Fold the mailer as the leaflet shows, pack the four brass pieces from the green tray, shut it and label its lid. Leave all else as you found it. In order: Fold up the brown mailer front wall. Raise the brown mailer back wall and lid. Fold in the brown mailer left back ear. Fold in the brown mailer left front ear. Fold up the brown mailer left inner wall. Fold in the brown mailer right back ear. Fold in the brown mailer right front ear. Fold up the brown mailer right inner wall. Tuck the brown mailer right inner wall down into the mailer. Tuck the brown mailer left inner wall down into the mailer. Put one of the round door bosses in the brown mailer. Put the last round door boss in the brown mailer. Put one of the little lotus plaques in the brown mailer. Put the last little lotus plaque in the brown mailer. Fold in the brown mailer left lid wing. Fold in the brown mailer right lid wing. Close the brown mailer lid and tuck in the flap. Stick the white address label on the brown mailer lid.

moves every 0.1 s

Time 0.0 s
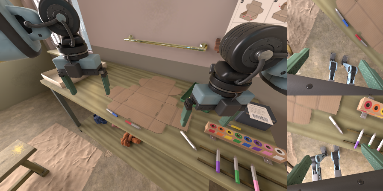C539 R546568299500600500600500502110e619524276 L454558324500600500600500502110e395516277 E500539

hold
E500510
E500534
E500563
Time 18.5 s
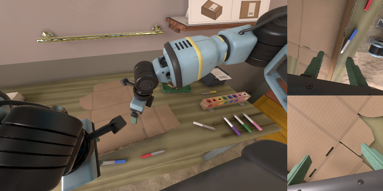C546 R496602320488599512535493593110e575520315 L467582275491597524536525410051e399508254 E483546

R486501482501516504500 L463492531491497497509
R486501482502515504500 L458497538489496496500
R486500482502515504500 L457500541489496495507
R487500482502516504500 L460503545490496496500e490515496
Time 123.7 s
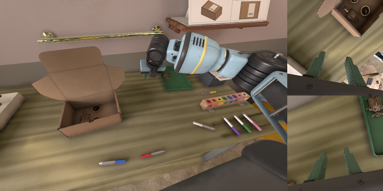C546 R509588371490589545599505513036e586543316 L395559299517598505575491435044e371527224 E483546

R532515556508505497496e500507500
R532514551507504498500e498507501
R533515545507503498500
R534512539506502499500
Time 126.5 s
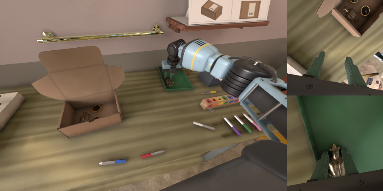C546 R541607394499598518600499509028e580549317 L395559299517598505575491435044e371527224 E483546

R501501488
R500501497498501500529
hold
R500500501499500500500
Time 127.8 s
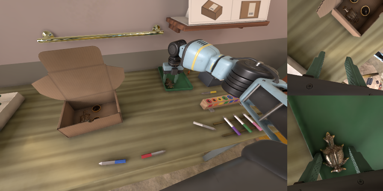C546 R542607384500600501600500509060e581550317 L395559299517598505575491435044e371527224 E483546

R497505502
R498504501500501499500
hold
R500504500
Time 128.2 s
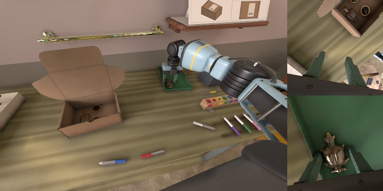C546 R541608385500600501600500508060e579550318 L395559299517598505575491435044e371527224 E483546

hold
R500504500500500500466
hold
hold
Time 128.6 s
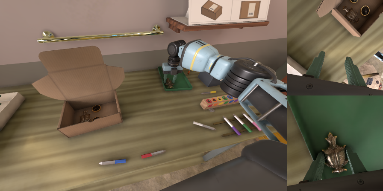C546 R541608385500600501600500508047e580550318 L395559299517598505575491435044e371527224 E483546

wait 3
R500501500500500497500
R500499500500500495500
R499496500500500495500
R500495500500500496500
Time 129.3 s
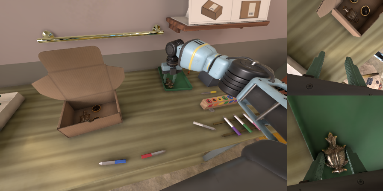C546 R541607385505600501600495508047e578549318 L395559299517598505575491435044e371527224 E483546

R500496500500500497500
R500498500
hold
hold
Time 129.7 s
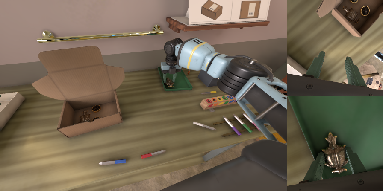C546 R541606385508600501599492508047e576548318 L395559299517598505575491435044e371527224 E483546

R500494500501500493500
R499488499501500486500
R494482497501500485500
R490481493501500488500
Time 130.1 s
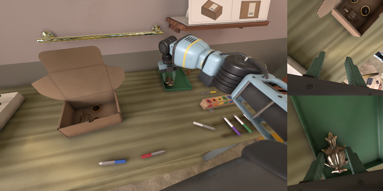C546 R540602384522597502597477508047e571546318 L395559299517598505575491435044e371527224 E483546

R484479487500500492500
R479478482
R473478475500499500500e504487500
R469480468500498503500e509488500
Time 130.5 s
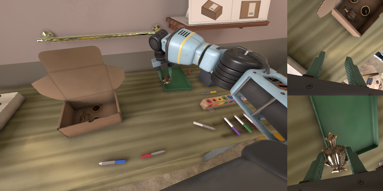C546 R532592377529596504595471508047e569541318 L395559299517598505575491435044e371527224 E483546

R469483461499497504500e512492499
R469484457498497505500e509495500
R469485455498496505500e507488499
R468485453499496505500e503483499
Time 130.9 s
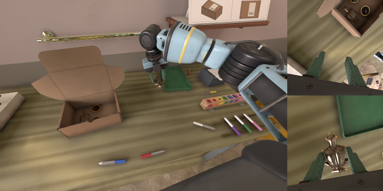C546 R519586359523597504596476513047e573537318 L395559299517598505575491435044e371527224 E483546

R468485452499496504500e500481498
R467487452498495504500e493484499
R464488458498495505500e485490500
R459491464498495505500e479496500
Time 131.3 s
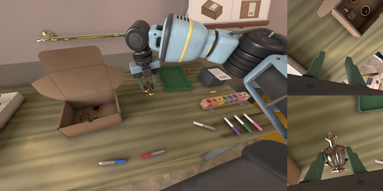C546 R505580339517598504596482520047e571530318 L395559299517598505575491435044e371527224 E483546

R454495473498495504500e467499500
R449499480499496504500e462500498
R445501487499496505500e454501496
R442503492499495505500e453501492
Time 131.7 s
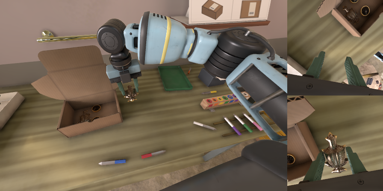C546 R484578329511599503596489527047e555530316 L395558299517598505575491435044e371527224 E483546

R445509493499496504500
R450513494500497503500
R460520495500497503500
R470527496
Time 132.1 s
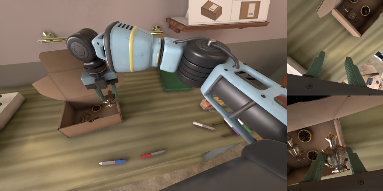C546 R463584326507600502595493532047e536534312 L395559299517598505575491435044e371527224 E483546

R481534497
R490538499
R497537500
R500532500500499500500
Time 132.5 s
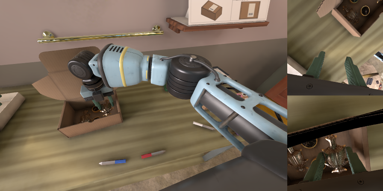C546 R458600325506600502594494532047e531543310 L395559299517598505575491435044e371527224 E483546

R500525500
R500518500
R500510500
R501503500500500500510
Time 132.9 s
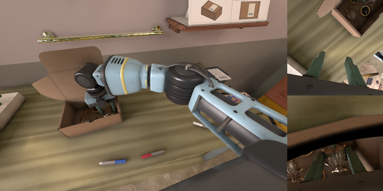C546 R458608325506600502594494533047e530548309 L395559299517598505575491435044e371527224 E483546

hold
hold
hold
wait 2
R499479499 L503498516502508498500
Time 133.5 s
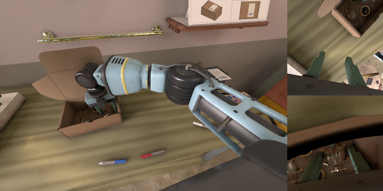C546 R458608325506600502594494533057e531548309 L395559299517598505575491435044e371527224 E483546

R499458498 L507495533503517496497
R501450500501498502500 L509494540504520496500
R505454501501495503497e511475505 L509495539504520496500
R510457503502490506500e523475508 L508495538504520496500
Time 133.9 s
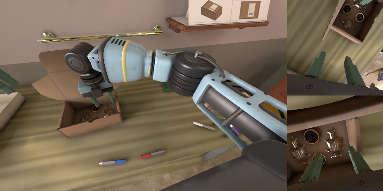C546 R459589325503600503593496536055e533538311 L397556314524597505555491417041e378526238 E483546

R514461506503484508497e532481510 L507495536504519497500
R520466510504478512500 L505495523504511498500
R524472511504474514497 L502500508
R525472512505471516500 L499499501501500500500
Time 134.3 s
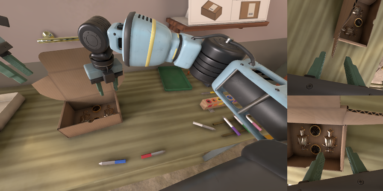C546 R466574329485599507578508562049e550533316 L399556324528596504539493408041e385525248 E483546

R526473511506470516497
R526475512506470516500
R525476513506470516500
R521482516505470516500
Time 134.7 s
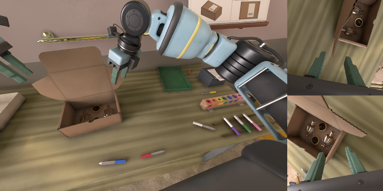C546 R477563334459591502540516590046e572537318 L399555324528596504539493408041e385525248 E483546

R517488521505471516497e527515498
R513495526505471515500
R510500529506472515500
R507504531506472515500
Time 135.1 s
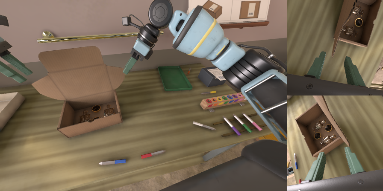C546 R483560344441580486495514599043e579544318 L399555324528596505539493408041e385525248 E483546

R506506530505474514500
R504504519504484509500
R501502506502494503500
L500500499
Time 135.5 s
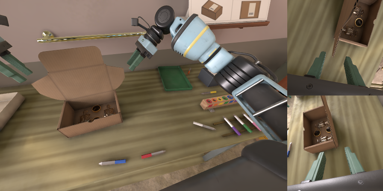C546 R485561353435572474469507595043e574548318 L399555324528596504539493408041e385525248 E483546

hold
R499501500500501500493 L500502500500500500494
R493507498 L503509501
R486513495500501499489 L506518501500500500491
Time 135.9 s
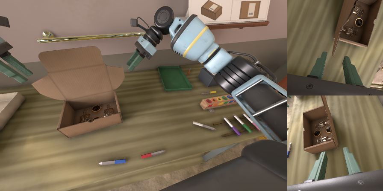C546 R483562352435572475470507595036e574548318 L399557324528596505539493408035e385526248 E483546

R482517493500501499500 L507522501
R483517493500501500494 L506522501500500500495
R483516493500502500500 L507522501e497507500
R484515494500502500488 L506520501500500500488
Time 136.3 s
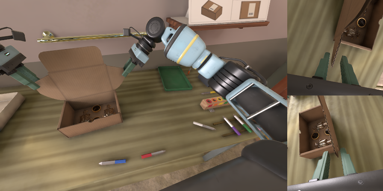C546 R476569349435572476472507596024e571552318 L402566325528596504539493408024e383531247 E483546

R490509496 L504513500
R497504499500500500488 L501505500500500500487
R500500500 L500500500500500500500
L500499500
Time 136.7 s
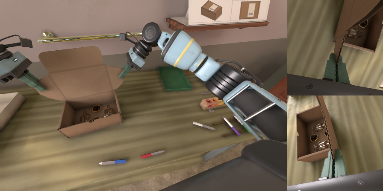C546 R474572348435572476472507596002e569553318 L403570325528596504539493408002e383532247 E483546

hold
R500500500501502500500 L501499499500498500500
R500500496502512499500e519499499 L503499496500489501500
R500500491502522499500e530498498 L505499493500479501500
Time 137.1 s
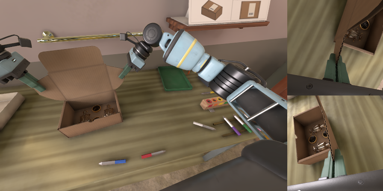C546 R474571347433573485484506599002e572553318 L404569324526596508549494413002e382532245 E483546

R500499487502527499500 L508499491500473502500
R499499486502528499500 L509499491500471502500
R497499485502529499500 L510499491500470501500e492495485
R495500484502529499500 L510499491500469501500e494492488
